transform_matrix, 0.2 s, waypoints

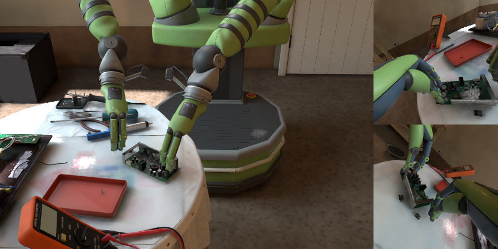R 775 -273 33, 16 -10 -98, 97 22 13, 0, tips 14 38 145, 24 45 144, 6 46 145. L 843 -126 41, 3 -23 -97, -98 20 -8, 24, tips 15 -19 147, 24 -55 146, 6 -61 143. Camera 1600 -34 604, -85 -6 -52, -6 100 -2
right matrix: -0.203 0.967 0.157 0.775 0.971 0.219 -0.097 -0.273 -0.128 0.133 -0.983 0.033; gripper: 0.000; thumb: 0.014 0.038 0.145; index: 0.024 0.045 0.144; middle: 0.006 0.046 0.145
left matrix: -0.218 -0.975 0.034 0.843 -0.950 0.204 -0.235 -0.126 0.222 -0.083 -0.971 0.041; gripper: 0.024; thumb: 0.015 -0.019 0.147; index: 0.024 -0.055 0.146; middle: 0.006 -0.061 0.143

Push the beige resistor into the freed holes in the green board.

right matrix: -0.197 0.979 0.043 0.779 0.980 0.198 -0.013 -0.273 -0.021 0.040 -0.999 0.033; thumb: 0.015 0.042 0.145; index: 0.022 0.040 0.142; middle: 0.006 0.043 0.143
left matrix: -0.217 -0.975 0.038 0.843 -0.951 0.203 -0.233 -0.126 0.220 -0.087 -0.972 0.037; gripper: 0.008; thumb: 0.021 -0.057 0.144; index: 0.017 -0.024 0.129; middle: 0.006 -0.048 0.137
